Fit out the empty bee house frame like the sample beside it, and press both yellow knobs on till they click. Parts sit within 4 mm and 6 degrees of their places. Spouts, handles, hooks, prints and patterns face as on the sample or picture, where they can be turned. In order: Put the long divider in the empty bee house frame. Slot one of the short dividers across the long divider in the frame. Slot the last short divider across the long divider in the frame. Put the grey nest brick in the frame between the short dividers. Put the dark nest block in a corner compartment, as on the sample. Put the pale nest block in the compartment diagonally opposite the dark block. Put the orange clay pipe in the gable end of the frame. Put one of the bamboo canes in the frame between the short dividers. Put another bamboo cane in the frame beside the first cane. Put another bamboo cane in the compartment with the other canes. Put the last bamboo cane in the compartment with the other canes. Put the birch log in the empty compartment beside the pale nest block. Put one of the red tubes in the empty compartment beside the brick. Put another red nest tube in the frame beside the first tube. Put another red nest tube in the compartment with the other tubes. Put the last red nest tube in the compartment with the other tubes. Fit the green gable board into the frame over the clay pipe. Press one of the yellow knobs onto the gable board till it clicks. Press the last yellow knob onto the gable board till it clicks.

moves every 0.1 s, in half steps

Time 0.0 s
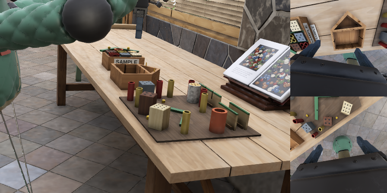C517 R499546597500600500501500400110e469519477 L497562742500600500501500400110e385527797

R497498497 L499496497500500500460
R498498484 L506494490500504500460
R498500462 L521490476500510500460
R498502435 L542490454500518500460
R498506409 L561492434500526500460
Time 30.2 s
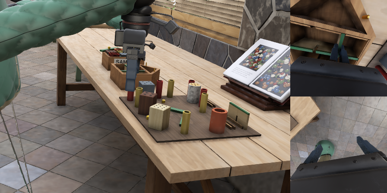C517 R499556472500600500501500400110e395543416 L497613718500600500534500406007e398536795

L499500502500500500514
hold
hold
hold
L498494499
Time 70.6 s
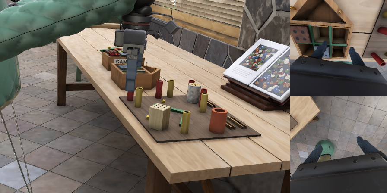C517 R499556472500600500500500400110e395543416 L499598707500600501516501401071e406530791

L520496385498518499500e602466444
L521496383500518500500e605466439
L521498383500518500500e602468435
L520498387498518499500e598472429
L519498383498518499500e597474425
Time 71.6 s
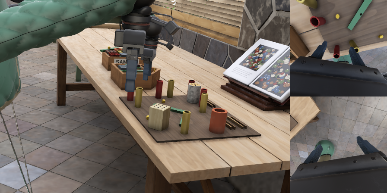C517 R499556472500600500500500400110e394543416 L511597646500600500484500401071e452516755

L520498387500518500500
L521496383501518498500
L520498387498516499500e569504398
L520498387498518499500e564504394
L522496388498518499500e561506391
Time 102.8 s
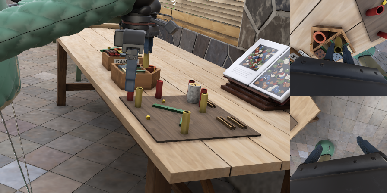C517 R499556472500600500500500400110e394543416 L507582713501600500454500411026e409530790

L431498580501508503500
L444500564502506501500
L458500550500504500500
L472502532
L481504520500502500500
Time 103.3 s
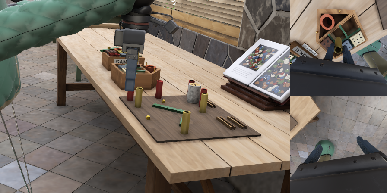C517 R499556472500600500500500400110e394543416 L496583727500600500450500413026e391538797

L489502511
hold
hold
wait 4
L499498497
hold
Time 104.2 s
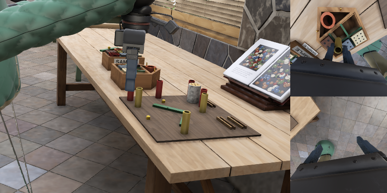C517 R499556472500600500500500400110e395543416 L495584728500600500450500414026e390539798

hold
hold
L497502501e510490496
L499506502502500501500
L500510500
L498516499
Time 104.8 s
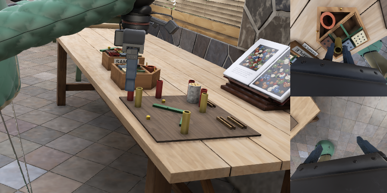C517 R499556472500600500500500400110e394543416 L495585728500600501450501414026e390538797

L498518499
L497518501
L497522501
L496528500
L496542500
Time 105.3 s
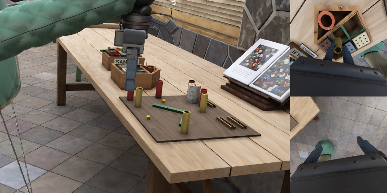C517 R499556472500600500500500400110e394543416 L495591728500600501450501414026e390540798

L495554502
L495556502
L495552502
L496538500
L497524501
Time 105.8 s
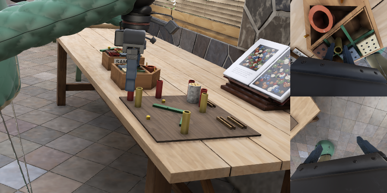C517 R499556472500600500500500400110e394543416 L495605728500600501450501414026e390543798

hold
hold
L498498499
hold
L497498501500500500510
L497498501500500500504
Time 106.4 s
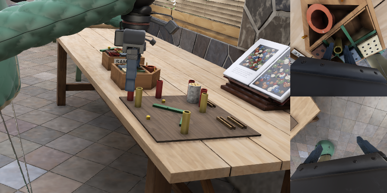C517 R499556472500600500500500400110e394543416 L495606728500600501450501414036e390543798

hold
hold
L500494500
L500478500e513486494
L500462496
L500454472
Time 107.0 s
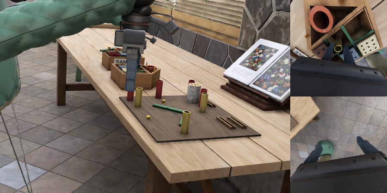C517 R499556472500600500500500400110e395544416 L495603728500600501450501414030e390542798

L503462445500498500513
L508474417
L509486398500496500500e581466470
L510494390e588462464
L508496389498496499500e590466459
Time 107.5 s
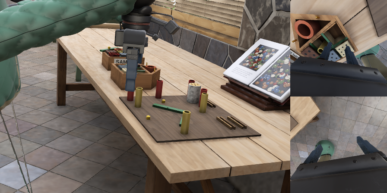C517 R499556472500600500500500400110e395543416 L497597707500600501452501412043e405535792

L508498389e592470453
L507496391498498499500e591472451
L510498390500498500500e596472444
L510498390500496500500e596474439
L509498392498496499500e594478432
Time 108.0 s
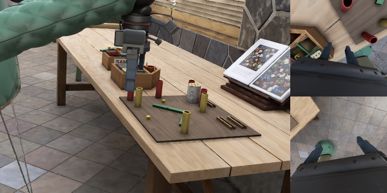C517 R499556472500600500500500400110e394543416 L500597678500600501454501411043e427527779

L509498392e591480429
L509498393498498499500e588480426
L509498392498496499500e589484419
L509496392e582482419
L510496396498498499500e580488414
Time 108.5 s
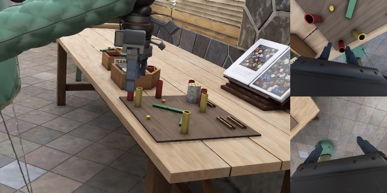C517 R499556472500600500500500400110e394543416 L503598649500600500457501410043e448521761

L507498408498498499500e568492422
L505500424e556494432
L504502448500498500500e542500450
L502502468e529504466
L499502487
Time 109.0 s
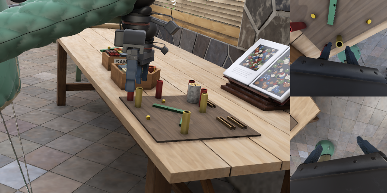C517 R499556472500600500501500400110e394543416 L505598631500600501458501409043e460518747

L497500497498500499500
hold
L499498504
hold
hold
hold
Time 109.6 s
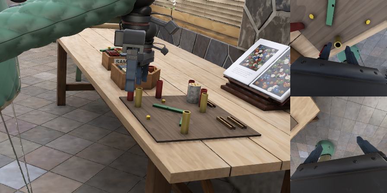C517 R499556472500600500500500400110e394543416 L505598630500600500458500409043e460519746

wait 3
L497496503
hold
L499498504
hold
hold
L497510501
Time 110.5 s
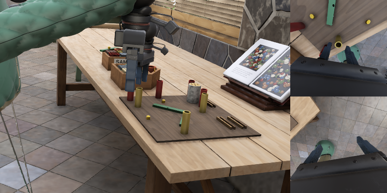C517 R499556472500600500500500400110e394543416 L505598631500600500458500409043e460519747

L497524501
L497534503
L499532502
L497524501
L497514501
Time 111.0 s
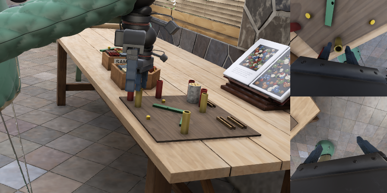C517 R499556472500600500500500400110e394543416 L505606631500600500458500409043e462523746

L497504501
hold
L499498502500500500495
hold
L497498503500500500495
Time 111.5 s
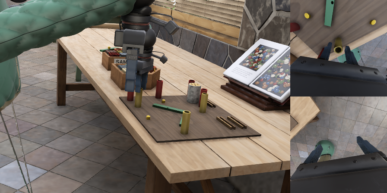C517 R499556472500600500500500400110e394543416 L505607631500600500458500409038e462523746

L497498503500500500495
hold
L499496502500500500495
hold
L497496501500500500495
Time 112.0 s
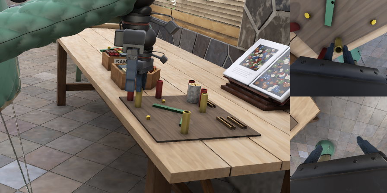C517 R499556472500600500500500400110e394543416 L505607631500600500458500409028e462523746

L497498501
L497498501500500500495
hold
L499498502500500500495
hold
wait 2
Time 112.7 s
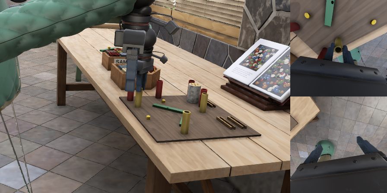C517 R499556472500600500500500400110e394543416 L505607631500600500458500409027e462523746

L497478501e502490494
L497454503e497478497
L497424512e487468506
L497410525e478470517
L497412550e462472536
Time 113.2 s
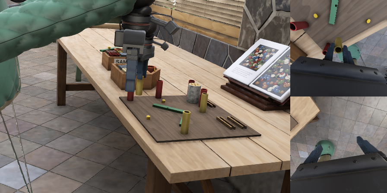C517 R499556472500600500500500400110e394543416 L505592634500600500458500409027e458517749

L495428576500500500504
L496450595
L496468606e438510568
L496484613e436518567
L496494611e439524561
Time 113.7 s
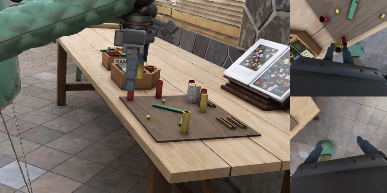C517 R499556472500600500500500400110e394543416 L504583659500600500458500409026e441517766

L496496613e434526562
L496498613e434528557
L494498610e435532554
L494500612e435532549
L496498613e434530547
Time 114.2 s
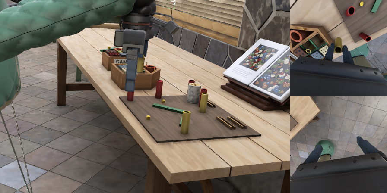C517 R499556472500600500500500400110e394543416 L503583687500600500458500409026e422524782

L496498611500502500500e436528541
L496498613e438528535
L494498610e442528531
L495496604e446526528
L496498595e455522521
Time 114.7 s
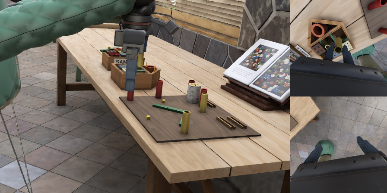C517 R499556472500600500500500400110e394543416 L502582715500600499457500410026e404532792

L496498578
L496500557
L498500538
L498504525
L497502512
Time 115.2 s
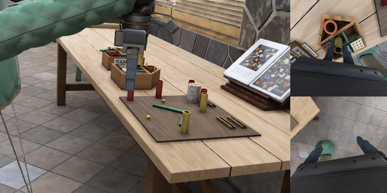C517 R499556472500600500500500400110e395544416 L502583727500600500457500410026e396536795

hold
L497498501
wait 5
L499498497
hold
hold
